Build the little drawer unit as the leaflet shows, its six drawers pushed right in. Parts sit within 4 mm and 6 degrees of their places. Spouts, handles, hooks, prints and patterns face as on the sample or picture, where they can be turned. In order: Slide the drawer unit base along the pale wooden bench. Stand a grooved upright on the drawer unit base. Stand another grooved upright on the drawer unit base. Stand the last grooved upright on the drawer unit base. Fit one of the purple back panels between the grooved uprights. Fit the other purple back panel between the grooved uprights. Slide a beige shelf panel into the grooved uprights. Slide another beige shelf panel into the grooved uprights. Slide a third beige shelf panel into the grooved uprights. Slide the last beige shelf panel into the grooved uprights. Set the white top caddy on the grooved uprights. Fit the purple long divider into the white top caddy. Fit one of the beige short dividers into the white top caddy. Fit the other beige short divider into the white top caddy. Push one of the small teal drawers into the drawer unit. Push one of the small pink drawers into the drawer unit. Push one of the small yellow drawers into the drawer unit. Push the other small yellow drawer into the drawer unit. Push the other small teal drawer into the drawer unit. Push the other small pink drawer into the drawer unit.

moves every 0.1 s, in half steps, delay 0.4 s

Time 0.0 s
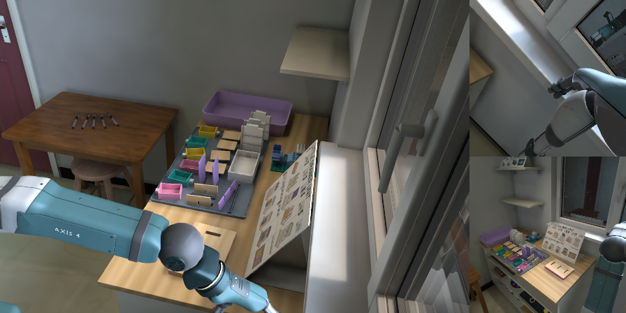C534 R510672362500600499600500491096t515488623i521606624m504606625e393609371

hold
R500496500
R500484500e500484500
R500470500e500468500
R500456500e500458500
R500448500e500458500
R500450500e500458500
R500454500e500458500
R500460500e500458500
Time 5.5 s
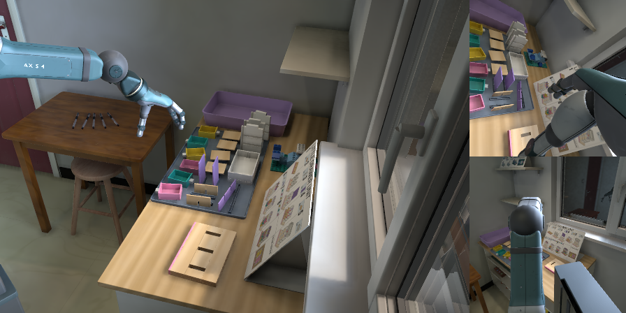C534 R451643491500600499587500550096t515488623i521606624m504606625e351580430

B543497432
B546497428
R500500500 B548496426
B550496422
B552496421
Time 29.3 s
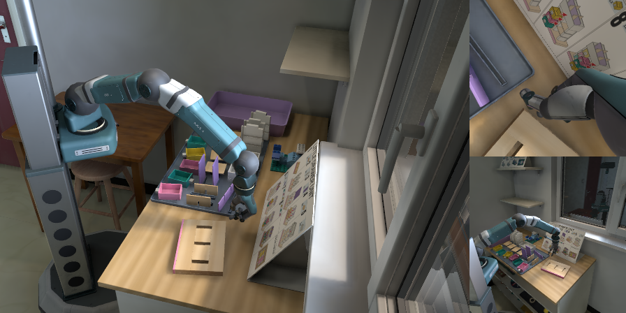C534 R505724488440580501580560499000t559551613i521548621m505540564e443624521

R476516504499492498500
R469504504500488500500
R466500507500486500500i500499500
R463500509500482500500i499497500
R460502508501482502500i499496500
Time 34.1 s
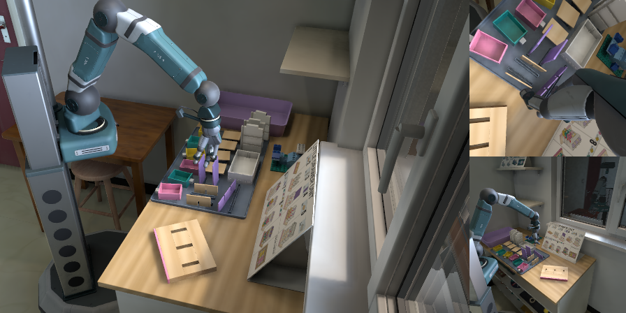C534 R484685511492579439531560574000t559551613i521547621m505540564e411581544

R510492576498472501500
R505496550500482500500
R504498524500492500500
hold
hold
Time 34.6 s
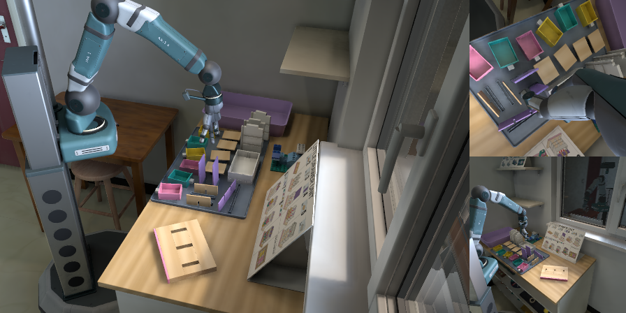C534 R488681541516578439502561579000t559551613i521547621m505540564e407577555

hold
R501500517500494500500
R503500538499486498500
R507500569499474498500
R512500597497462499500
R514498618497454499500
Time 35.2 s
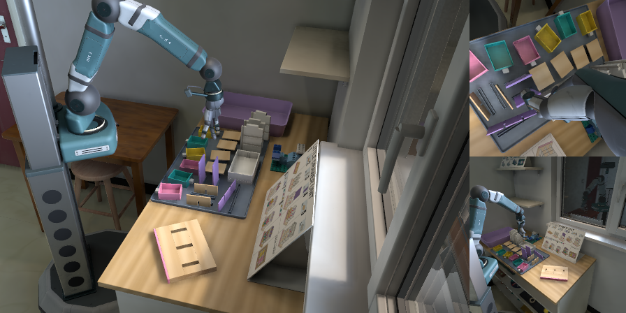C534 R489681545519578440498561579000t559551613i521547621m505540564e407577557

R514498628497452497500
R514498633498452496500
R514500633498452496500
R515500635498452496500
R515500635498454496500
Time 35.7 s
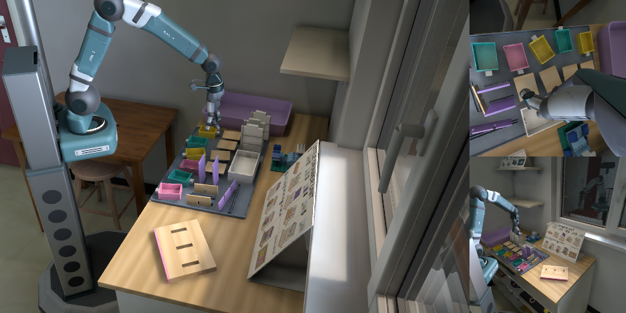C534 R492681565536577446478563575000t559551613i521547621m505540564e407578562

R513498626498458496500
R514498613500464496500
R510500580500474496500
R506500552501484497500
R502498525
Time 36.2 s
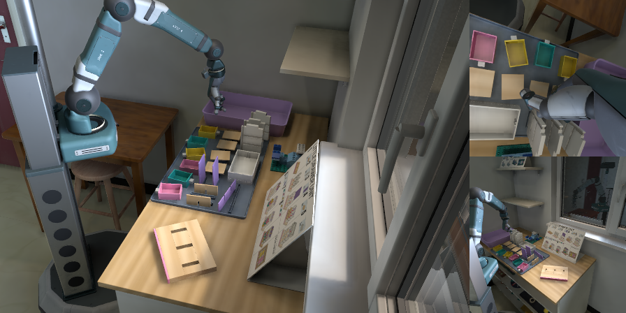C534 R496680601557574465450565557000t559551613i521547621m505540564e411581574

hold
R498500501500498500500
hold
R500500500500500500500
R502502499
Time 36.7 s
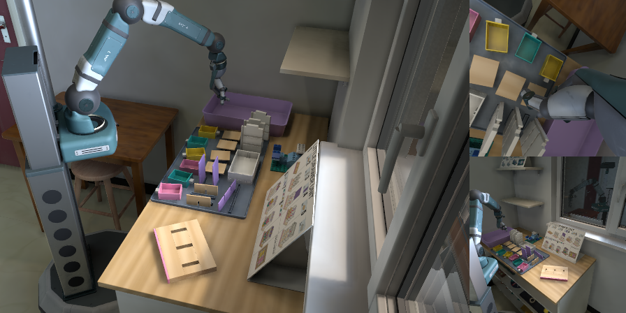C534 R499680620565573478441567546000t559551613i521547621m505540564e414585581

R514506503500502500500
R531510511
R560520525502504499500
R587530533503508497500
R607538540503510497500
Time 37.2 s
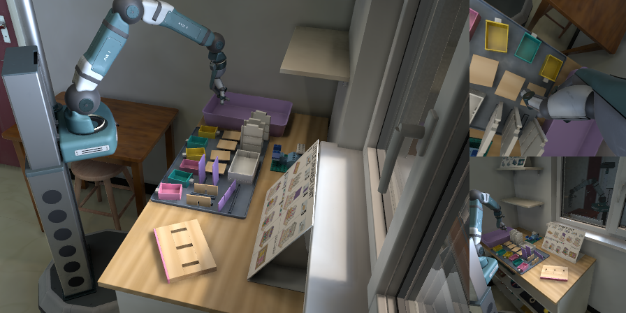C534 R499680620565573478441567545000t559551613i521547621m505540564e414585582

R613540544503510497500
R611538543503508497500
R598534537503506497500
R572526527503504497500
R546516518
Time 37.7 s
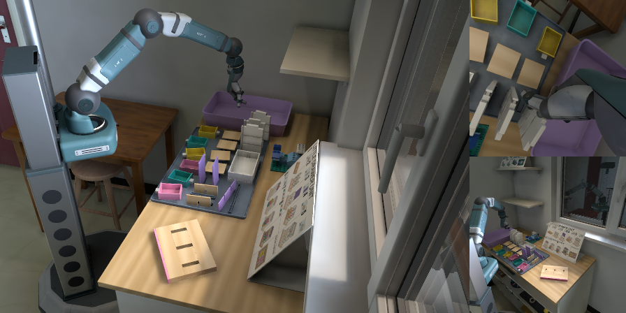C534 R520687628564572475444567550000t559551613i521547621m505540564e428598588

R523506508501502497500
hold
hold
hold
R500514500
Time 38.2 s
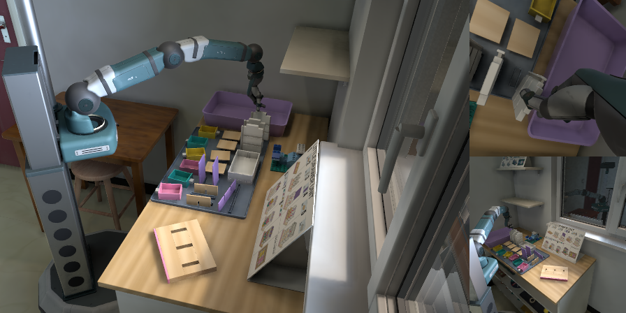C534 R539694636564572473448566553000t559551613i521547621m505540564e444628596

R502528499500498500500
R502536499
R500534500
R500522500
hold
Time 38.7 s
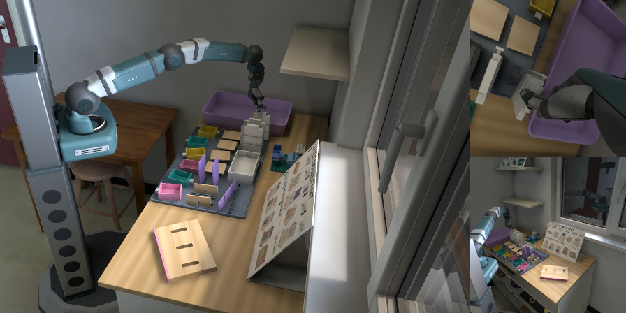C534 R540696636564572473448567554000t559551613i521547621m505540564e445630596

hold
hold
Rt484501504
hold
Rt484501504
Rt484501502
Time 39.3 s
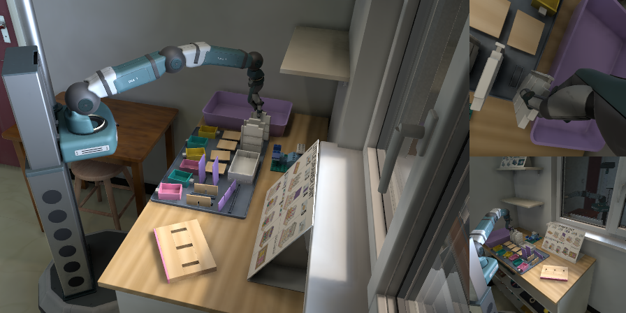C534 R540702636564572473448567553000t559551613i521547621m505540564e446632596

Rt484499503
Rt483496503i500499500
Rt483496503i500498500
Rt484499502
Rt485507499i500497499
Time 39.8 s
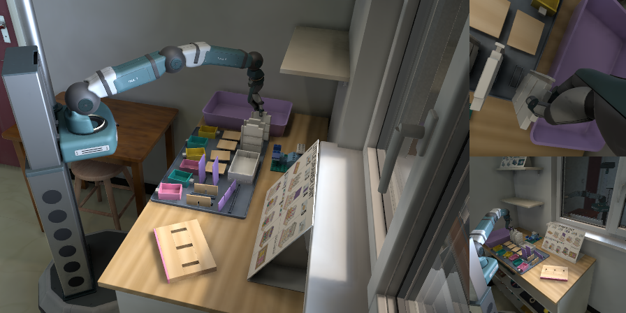C534 R540702636564572473448567553000t544551617i521548621m505540564e446632596

hold
hold
hold
R500484500
R501462502
